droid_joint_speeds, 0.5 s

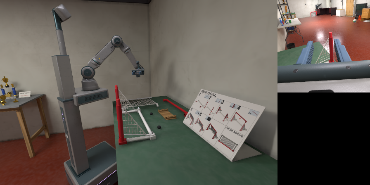R joints 31 41 0 107 -69 102 -29, 300 -380 399, -82 -57 0, -57 82 0, 45. Torso joints 609. Base. Camera -441 -1131 492, 69 68 -24, 69 -72 -4

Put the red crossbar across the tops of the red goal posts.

[0.00, 0.00, 0.00, 0.00, 0.00, 0.00, 0.00, 0.59, 0.000, 0.200, 0.000, 0.000]
